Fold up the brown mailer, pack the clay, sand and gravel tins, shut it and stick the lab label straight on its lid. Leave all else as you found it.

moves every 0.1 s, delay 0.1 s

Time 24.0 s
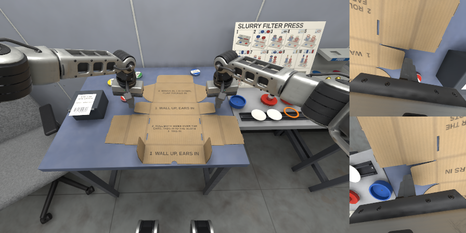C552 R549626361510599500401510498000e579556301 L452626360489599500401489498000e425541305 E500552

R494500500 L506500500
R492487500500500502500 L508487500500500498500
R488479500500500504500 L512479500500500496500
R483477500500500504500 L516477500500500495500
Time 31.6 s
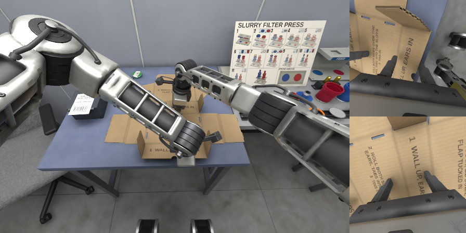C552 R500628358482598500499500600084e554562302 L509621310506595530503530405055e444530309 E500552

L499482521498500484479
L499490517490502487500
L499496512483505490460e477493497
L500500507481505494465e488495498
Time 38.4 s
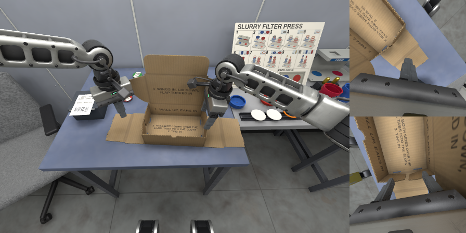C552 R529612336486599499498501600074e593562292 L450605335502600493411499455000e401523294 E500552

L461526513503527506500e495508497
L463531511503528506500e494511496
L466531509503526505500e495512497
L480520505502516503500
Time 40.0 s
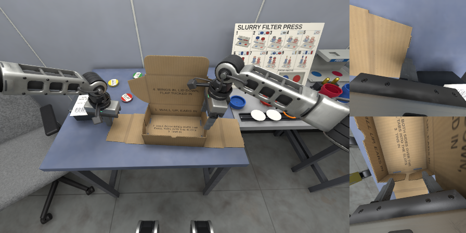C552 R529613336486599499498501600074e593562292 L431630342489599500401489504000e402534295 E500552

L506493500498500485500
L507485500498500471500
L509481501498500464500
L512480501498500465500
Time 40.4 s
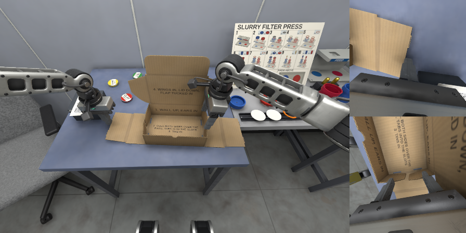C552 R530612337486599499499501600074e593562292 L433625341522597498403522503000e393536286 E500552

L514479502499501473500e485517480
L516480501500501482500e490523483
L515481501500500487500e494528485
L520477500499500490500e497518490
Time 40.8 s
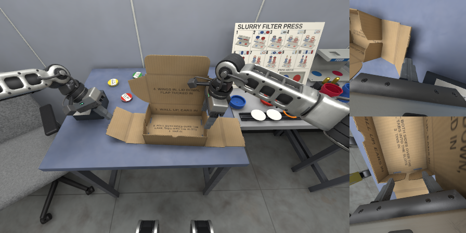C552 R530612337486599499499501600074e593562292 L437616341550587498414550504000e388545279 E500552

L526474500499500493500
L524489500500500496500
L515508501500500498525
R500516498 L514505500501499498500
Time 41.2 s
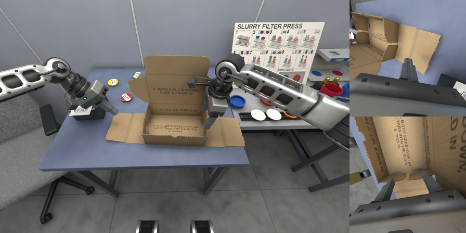C552 R529612337486599499499501600074e593562292 L446612341556583497417556504019e389547279 E500552

L519489500503498498540
L525484500505496498535
L531490500506495497524
L536498500507495498500
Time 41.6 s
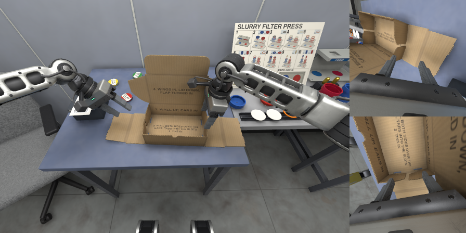C552 R529612337486599499499501600074e593562293 L456607341558581506419558503079e388546278 E500552

L541504499507495500492
L544510499508494503500
L542514499509494507490
L530516499507496512500
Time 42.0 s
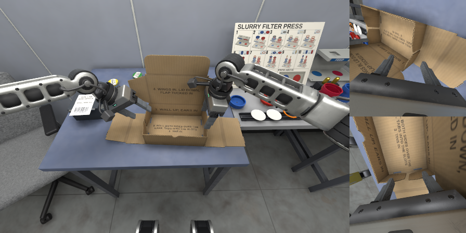C552 R529612337486599499499501600074e593562292 L474610340553582521416554504062e392548283 E500552

L516518501505498516500
L506519502504498519500
L501518502503499520494
L498515502504499519500e521498517
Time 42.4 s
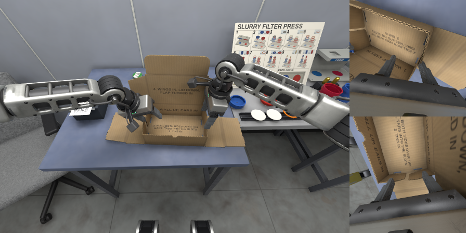C552 R529612337486599499499501600074e593562292 L479617339529592527405529504056e402549291 E500552

L496513502505499518493
L495512502507499518500
L495513501510499517492
L496513501514499513500
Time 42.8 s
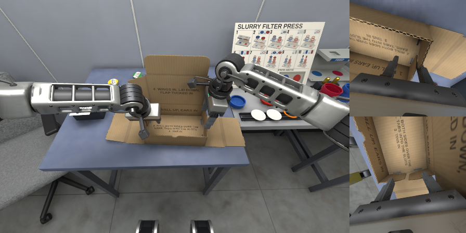C552 R529612337486599499499501600074e593562292 L477622340504592538400503504041e410550297 E500552

L496512501515500509493
L494508502510500505500
L494503502504500502482
L493501502
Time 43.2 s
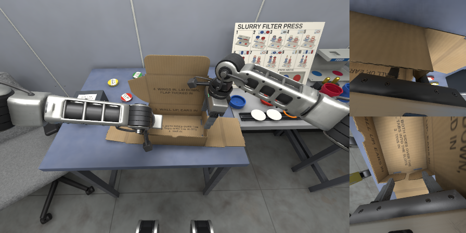C552 R529612337486599499499501600074e593562293 L475625340496586551400493504019e412553297 E500552

L494501502500500500484
L497501502499500496500
L499503502499500495500
L499503501499500497500
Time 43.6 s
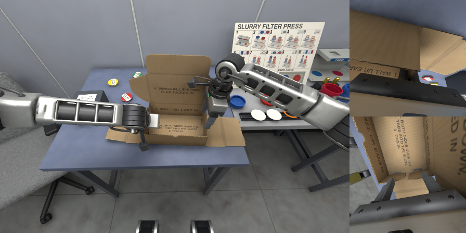C552 R529612337486599499499501600074e593562292 L473625340501586552400499504002e408552294 E500552

hold
hold
L499499500499501500534
L499495500
L499486500495500500500
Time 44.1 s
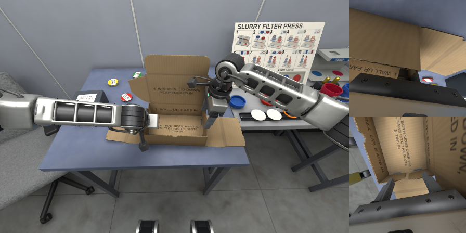C552 R529612337486599499499501600074e593562292 L473625340502586551400499504032e407552294 E500552

L499478499491500500500
L499475498489500500500
L497474498489500501500
L489471501487500502500
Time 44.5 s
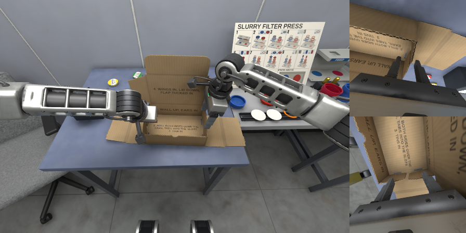C552 R529612337486599498499501600074e593562293 L473615339502591541400500504036e406544296 E500552

L478471504486500504464
L465486506485499505500
L455505507485499505500
L450516507485499505500
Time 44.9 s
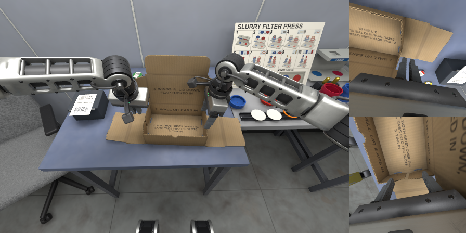C552 R529612337486599498499501600074e593562293 L461606340496598521400495504000e401537293 E500552

L451519506486499505500
L452520505489500504500
L454523504492500503500
L462531503495500502500
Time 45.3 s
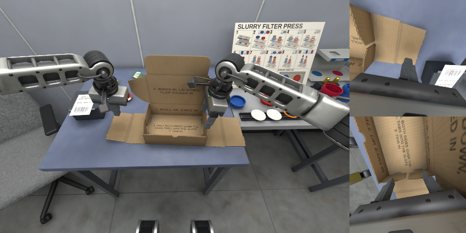C552 R529612336486599498499501600074e593562292 L440614341490599503401490504000e397539290 E500552

L472535503
L484524502
hold
hold
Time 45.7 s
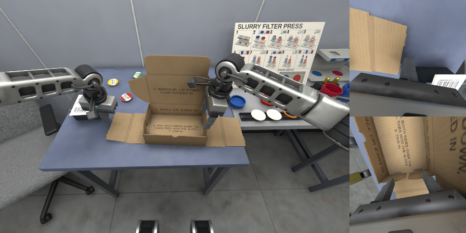C552 R529612336486599498499501600074e593562292 L429625342489599500401489505000e396543288 E500552

hold
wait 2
L501502502
hold
hold
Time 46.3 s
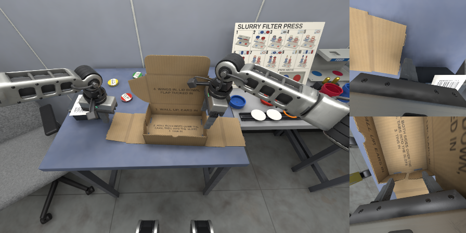C552 R529612337486599498499501600074e593562293 L430625342489599500401489504000e396543288 E500552

L501501501
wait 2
L503510498500499499500
L505517495
L507514495500499499500
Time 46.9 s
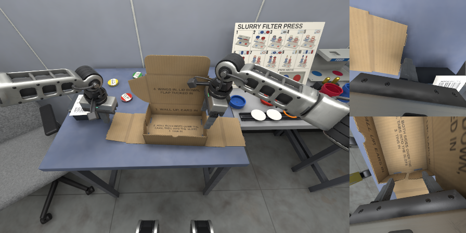C552 R529612337486599498499501600074e593562293 L430627341490600500401490504000e396545288 E500552

L509506499500499497500
L507497500499500489500
L509489500498501479500
L511483501498500471500
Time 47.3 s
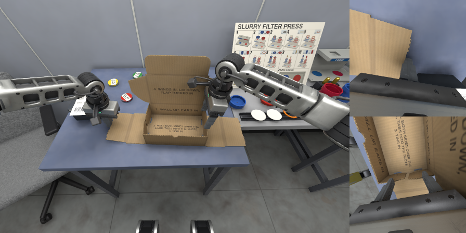C552 R530612337486599498499501600074e593562292 L433628340501600500400501503000e393545285 E500552

L514480501499500467500
L517477501499500469500
L519475501499500473500
L523472501499500481500
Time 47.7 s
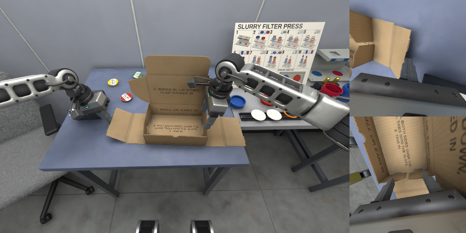C552 R529612337486599498499501600074e593562293 L438619339544590498410544502000e388547277 E500552

L525473501500500489500e498494500
L519489501
L510508501
L504512501
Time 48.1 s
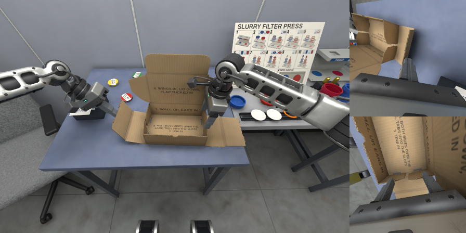C552 R529612337486599499499500600074e593562292 L446611339556583499417556503000e387546278 E500552

hold
hold
hold
L510492503501499499525
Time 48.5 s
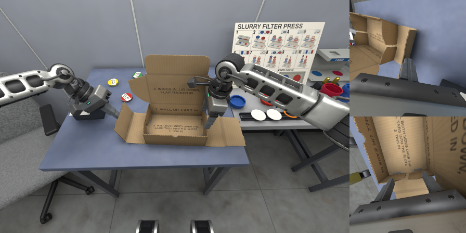C552 R529612337486599499499501600074e593562292 L447613339556583499417556503000e388546278 E500552

L521483504503497498540
L528483503505496497540
L532490501506495497540
L537498500507494498500
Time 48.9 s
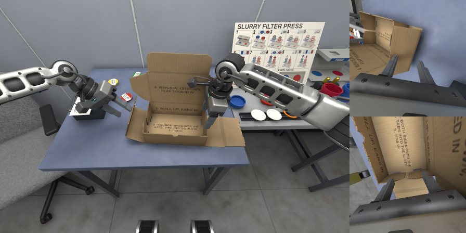C552 R529612337486599499499501600074e593562292 L458607340559581507419559502079e387545278 E500552

L542504500508495500493
L544510499508495504500
L542515499508494508490
L529518499506496513500
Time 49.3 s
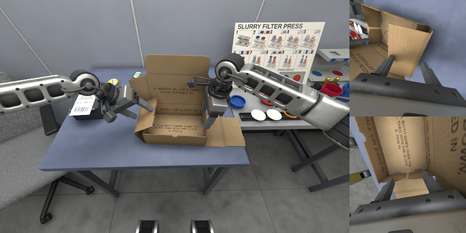C552 R529612337486599498499501600074e593562293 L476610339553582522416554502063e393547284 E500552

L515519501504498517500
L506521501503499519497
L502520501503499519493e523499519
L501520501503499519500
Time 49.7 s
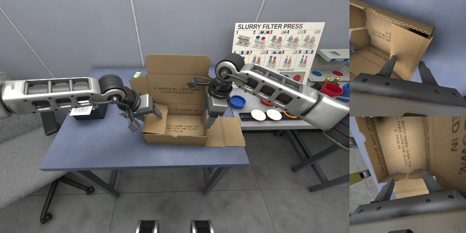C552 R530612337486599499499501600074e593562293 L479616339532591528405532503056e400547290 E500552

L499518501504499518493
L497517502507499517500
L496517501510499515490
L495516501513499512492
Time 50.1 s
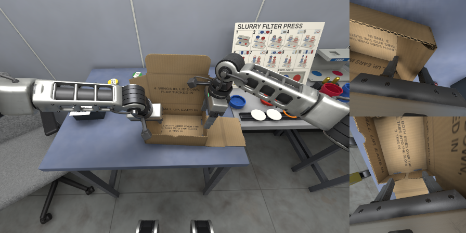C552 R529612337486599499499501600074e593562293 L478622340504592540400503503039e411548298 E500552

L496514501514500509494
L493509502509500505500
L493505501503500502490
L490504501500499501482
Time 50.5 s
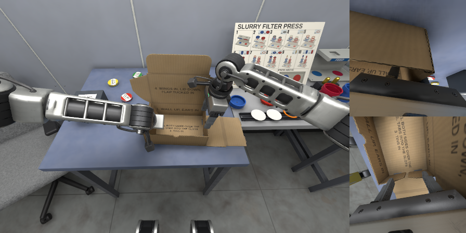C552 R530612337486599499499501600074e593562293 L477625339498585552400495503028e413551298 E500552

L490504502499499502490
L494505502499499499492
L495505502499499496492
L497504501499499498495
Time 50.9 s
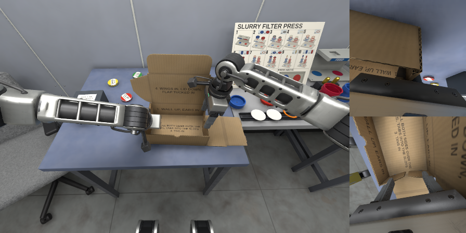C552 R529612337486599499499501600074e593562293 L475625340502585552400500503009e409551296 E500552

L497504501499499500495
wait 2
L499512501499500500509
L501519501
L501523501
